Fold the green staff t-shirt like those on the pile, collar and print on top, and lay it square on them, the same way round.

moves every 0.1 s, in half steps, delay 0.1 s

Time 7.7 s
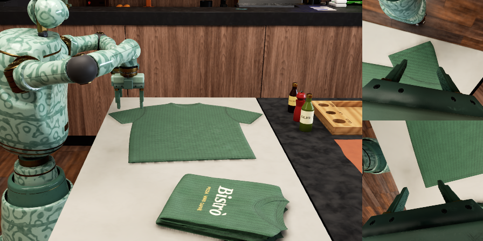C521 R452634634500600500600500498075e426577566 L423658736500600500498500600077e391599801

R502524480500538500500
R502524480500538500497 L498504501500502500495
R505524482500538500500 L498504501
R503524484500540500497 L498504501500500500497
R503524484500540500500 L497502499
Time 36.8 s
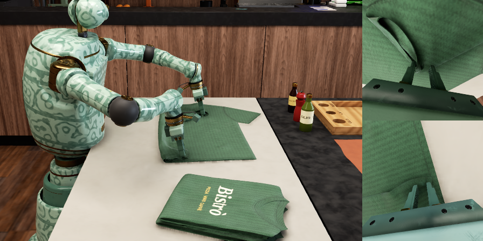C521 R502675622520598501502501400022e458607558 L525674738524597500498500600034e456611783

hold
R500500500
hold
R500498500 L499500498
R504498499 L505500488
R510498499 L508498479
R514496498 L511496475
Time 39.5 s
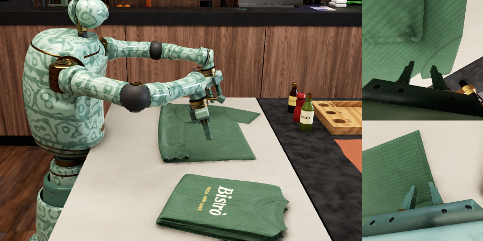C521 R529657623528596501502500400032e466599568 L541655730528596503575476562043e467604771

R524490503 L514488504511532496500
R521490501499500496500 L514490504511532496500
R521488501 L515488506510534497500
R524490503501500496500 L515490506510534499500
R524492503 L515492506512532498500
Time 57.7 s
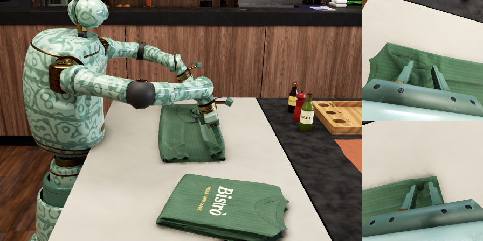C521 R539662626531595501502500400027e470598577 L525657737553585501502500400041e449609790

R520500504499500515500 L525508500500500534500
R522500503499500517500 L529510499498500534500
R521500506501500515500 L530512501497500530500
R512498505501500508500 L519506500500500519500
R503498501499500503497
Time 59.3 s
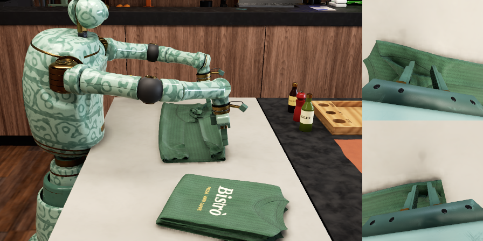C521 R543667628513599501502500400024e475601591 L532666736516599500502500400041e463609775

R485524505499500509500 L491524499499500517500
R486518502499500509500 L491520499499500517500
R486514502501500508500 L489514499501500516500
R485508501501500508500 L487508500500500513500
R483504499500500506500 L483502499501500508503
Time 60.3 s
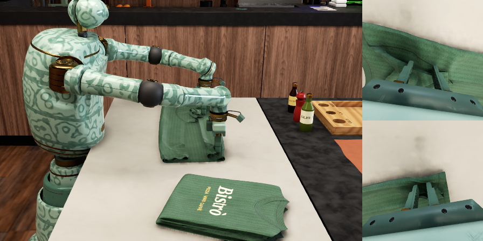C521 R535674629499600500502500400021e475603592 L523672736494600500502500400047e464611773

R480500496500500506497 L458502499500500506508
R478502497500500506500 L456502500500500506500
R480500496500500506500 L458500499500500506500
R480500496500500506500 L460500498499500509500e488490516
R482500497500500506500 L461500498
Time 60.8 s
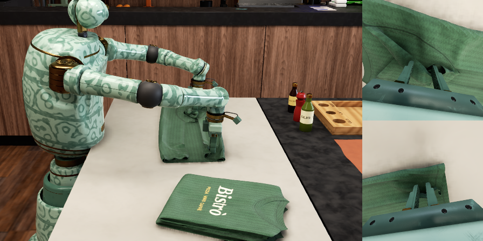C521 R530674628494600500502500400018e474603589 L513673736489599500502500400045e460610779

R482500497499500504500 L464500499499500504500
R482500497499500503503 L464500499
R482498497501500502500 L466500500
R482498497501500502500 L466498498
R484500495501500502500 L466498498
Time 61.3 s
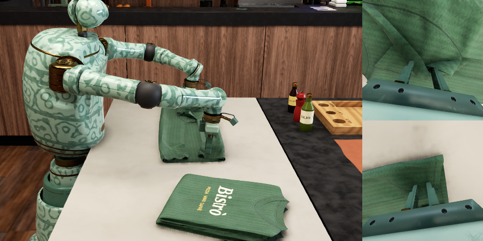C521 R526675627491600500502500400021e473603586 L503673736487599500502500400045e456609783

R482500497 L466500498
R482500497499500503497 L466500500
R484498497499500503496 L468500500
R484500497 L468500500
R484500497501500502503 L468500498
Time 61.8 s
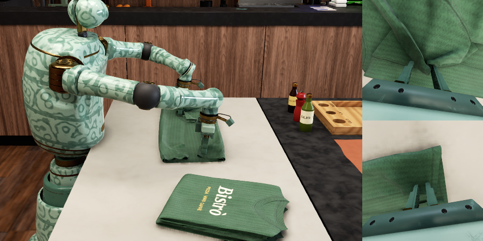C521 R522675626489599500502500400017e472602583 L495673735486599499502500400045e452609787

R484500497501500504500 L466498500
R484498497 L466498500
R484498497 L468500500
R486498496499500503500 L470500497
R491500497 L480498498
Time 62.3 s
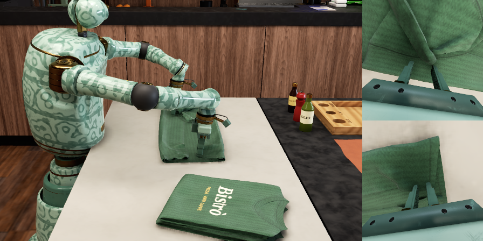C521 R518675626487599500502500400020e471602580 L487673735486599500502500400045e448608791

R496500499 L492498501
hold
hold
R496484501501500497500 L503482495501500497493
R494470502501500496504 L507464489501500496487
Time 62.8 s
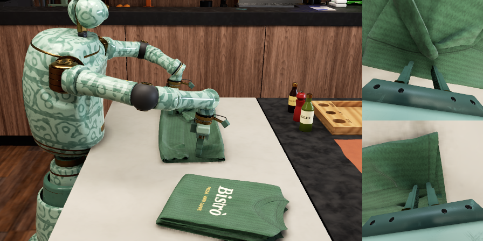C521 R517674625486599500502500400020e471602579 L485672735487599500502500400038e448608791

R492464501500500494500 L511456488500500494500
R492466501 L513462489500500494493
R490470501501500496500 L518472492500500494500
R490472503501500496500 L523482493500500494495
R487476504 L530492495500500494500
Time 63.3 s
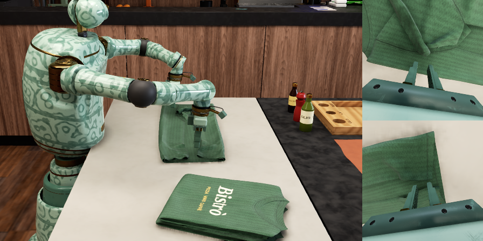C521 R515666626491600500502500400024e470597575 L489664732492600500502500400020e450604790

R485478507499498498504 L538498494500500494496
R484478509 L547502495500500494500
R482478514499498498500 L549504497500500494496
R479478519501498497500 L544506498499500492500
R478480522501498497503 L535506499499500492500
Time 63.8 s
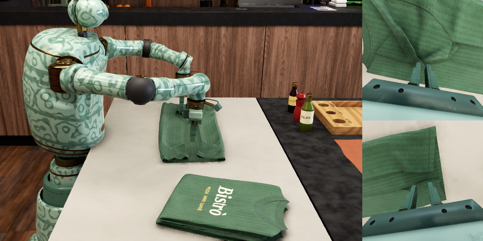C521 R511660629493600500503500400028e469594574 L501664731498600500502500400012e454606786

R476480524499498498500 L525512500
R474480530499498498500 L517518501501500497500
R473480532 L511526503
R473480534501496497500 L508528504
R472482536 L503526503
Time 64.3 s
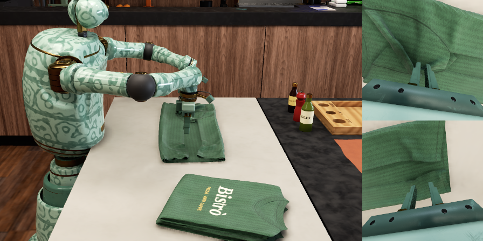C521 R504656637495600500505500400031e470592575 L506670732500600500502500400012e456609784

R472482538499498498504 L501520504
R472484538499498498500 L498510507
R473486540501498497503 L492504509
R473486540 L485500513
R473486540500498500500 L481500519
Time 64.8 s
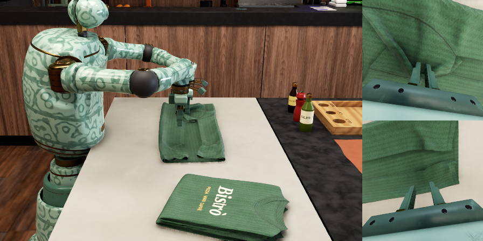C521 R498652647497600500507500400035e472590580 L505673734500600500502500400012e454610785

R474488542499496498500 L478500524
R478490541501498497503 L475500527
R479492540501498497500 L473498528
R481494540 L471498528
R483494539499498498500 L470500531
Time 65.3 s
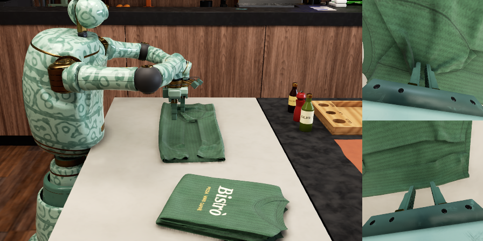C521 R492649658499600500509500400038e474589588 L499673740500600500502500400012e447609791

R485496537501498497500 L473500532
R486498534501498497500 L476500531
R488500533501496497503 L478498530
R490500535 L484500528
R490498535499498498500 L489498525500500500504
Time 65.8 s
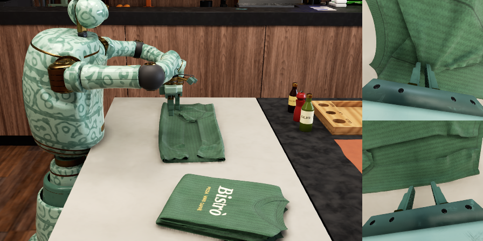C521 R489649667501600500512500401041e476589596 L493673748500600500502500400012e439608797

R490498535499498498500 L497492522
R490498535501498497500 L500482521501500497504
R490500535501498497500 L506470519501500496500
R490500535499498498503 L510462518500500494505
R491500537499498496500 L514460518
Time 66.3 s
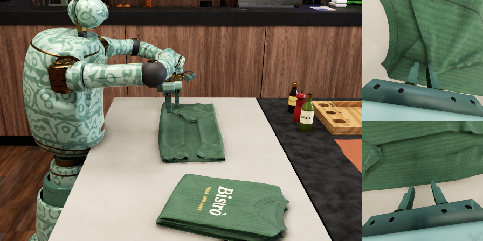C521 R487649676503600500513500401044e477589604 L494668754503600500502500400025e436605799

R491498537501496496500 L516462518501500496505
R491498537 L520468517500500494500
R493498536501498497500 L525472517499500492504
R493500536499498498500 L531476517499500492500
R493500538499498498503 L537478517501500491505
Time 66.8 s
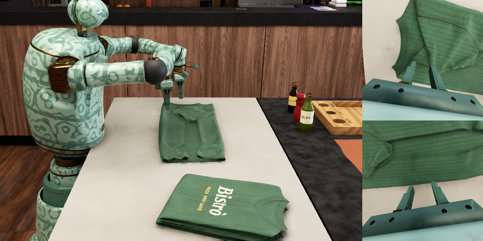C521 R485649686505600500516499401044e477589614 L500660759509600500502500400034e435603800

R493498538501498497500 L545478517501500491500
R493498538501498497500 L552478517499500492504
R495498537501496497500 L558480517499500490500e523494488
R495500537 L562482518501500489505
R496500539501498496500 L567484518501500489500
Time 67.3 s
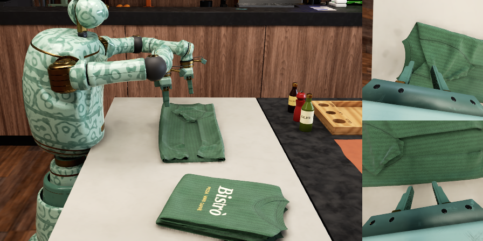C521 R484649696507600500518499402047e476589624 L514655763517599500502500400048e440602797

R497500537 L566486516501500491500
R499498523499498498500 L541490510
L516494503
hold
hold
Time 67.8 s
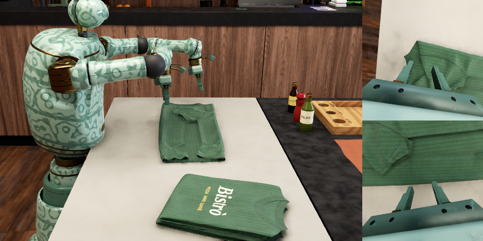C521 R483649701509600500519498402047e475589629 L523653765520598501502500400048e445603794

hold
L499500496
L500498494 B500502501
L503498489 B499503502
R498500501 L504500486 B499505502
L505500482 B499506502
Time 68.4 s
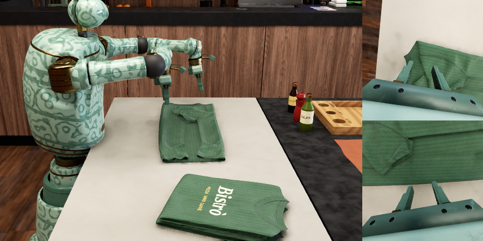C521 R483649702509600500519498402047e475589630 L523653765520598501502500400048e446603794

L507498477499502498500 B499507503
L508498474 B498508504
L508498472500502500500 B497510504
L508498468500502500500 B497511505
L510500465500502500500 B497512505
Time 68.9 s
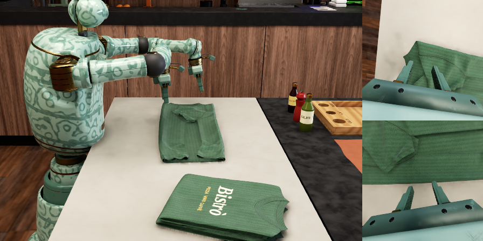C521 R482649708509600500521498402047e474589636 L523653765521598500502500400048e447603797

L513500462500502500500 B498512506
L514500460500504500500 B497514506
L514498458 B497514506
L512498454500502500500 B496515506
L514498453500502500500 B496515507
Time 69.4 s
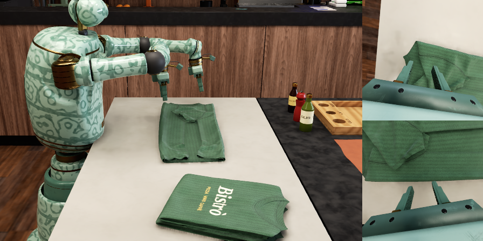C521 R479649717509600500523498403047e473589645 L523653765521598500502500400048e449604800

L515498449500504500500 B496517507
L516498451 B497517507
L516500451500502500500 B496517508
L517500448500504500500 B496517508
L514498447 B496517507
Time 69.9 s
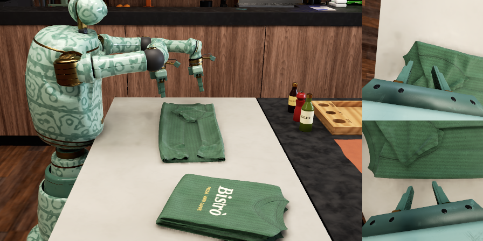C521 R476649728509600501525498403047e472589657 L523653765520598501502500400048e451604803

L515498449499502498500 B496517507
L517498448499504498500e526494469 B496517508
L515498449 B496517508
L516498451500504500500 B496517507
L514500453 B497516507
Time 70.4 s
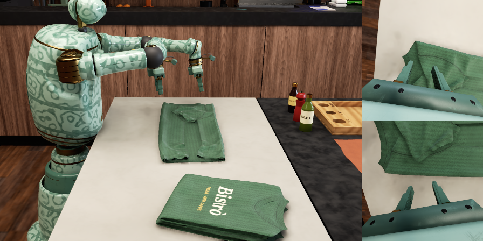C521 R472649740509600501528498404047e470589668 L523653764521598500502500400048e452604805

L514498451 B497515507
L513498456500502500500 B497514507
L513498456500504500500 B496515506
L512498460 B497514506
L512498465499502498500 B497512505
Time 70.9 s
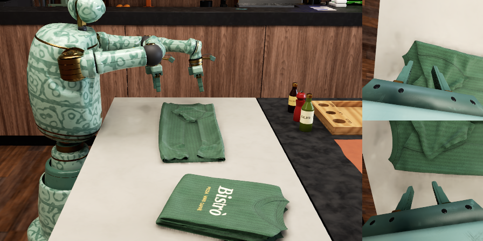C521 R469649750509600501530498405047e469589678 L523653764520598500502500400048e453603805

L512498467 B497511505
L510498465 B497511505
L506498473500502500500 B498510504
L505500477 B499508503
L508500479500502500500 B499506503
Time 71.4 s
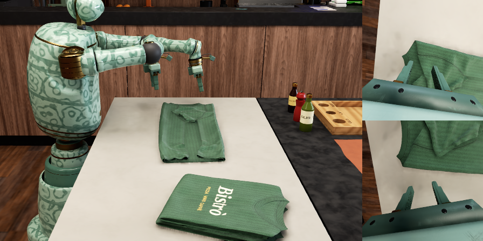C521 R466649757509600501532498405047e467589685 L523653764520598500502500400048e453603805

L505498482 B499505503
L502496487 B499504502
L502498493 B499503501
L501500496
hold
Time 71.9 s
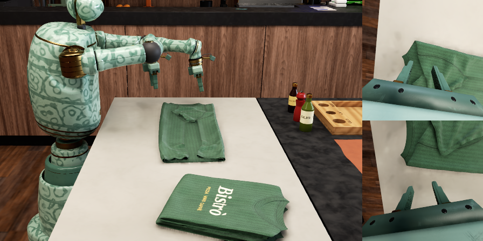C521 R465649760509600501533498405047e467589687 L523653764520598500502500400048e453603805

hold
hold
R514512512501508496500 L511508503499500498500
R530526522501518491500 L524516503
R536532528503522489500 L530520503501500496500
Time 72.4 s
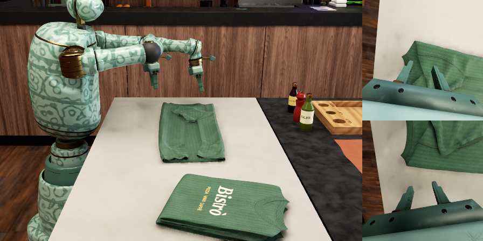C521 R467651761511599501529498404047e466590690 L525654764521598500502500400048e453604803

R533530525505522488500 L528520503
R528530520505522488500 L524520503501500496500
R525530517503522491500 L520522504501500496500
R522530516503522491500 L518522503501500496500
R518530511503520489500 L515522501501500496500
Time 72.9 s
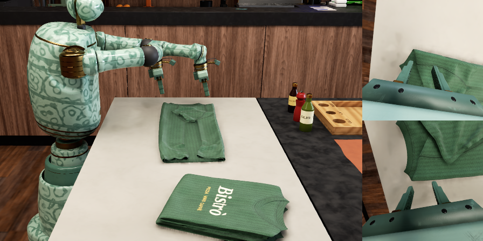C521 R476659767520598500509499400047e463596696 L532660765524597500502500400048e454607797

R513530506 L511526501
R508532504501504497500 L509528501
R508532504 L507530502
R505532503 L506530500
R504528501 L504526499
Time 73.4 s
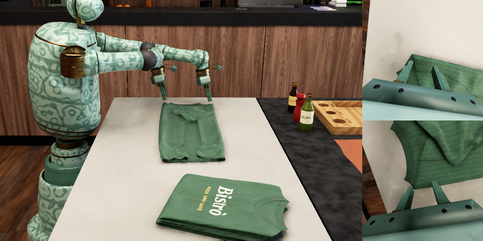C521 R479668769524597500501500400047e461601698 L535667765525597501502500400048e455611794

R503524501 L502522499
R500518500 L501518502
R498514501 L498514501
R498510501 L497510499
R500506500 L499506498
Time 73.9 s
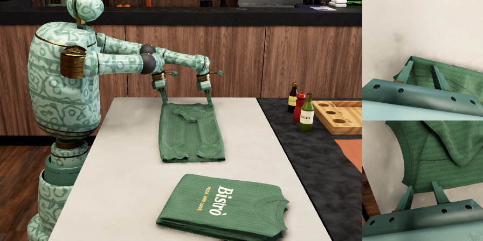C521 R479673769524597500502500400047e461604698 L535673765525597501502500400048e454613792

L500504500
hold
R497500499
hold
hold
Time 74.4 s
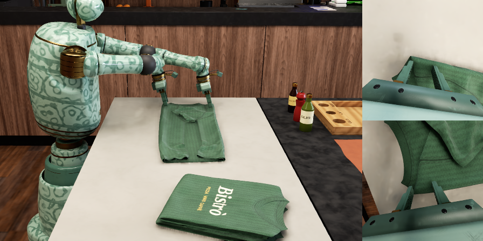C521 R479674769524597500502500400047e461605698 L535674765525597501502500400048e454613792

R500506500 L500504500
R500512500 L500510500e500498500
R498514501 L497514499e501496502
R498512501 L498510501e501496502
L497506499e499498498
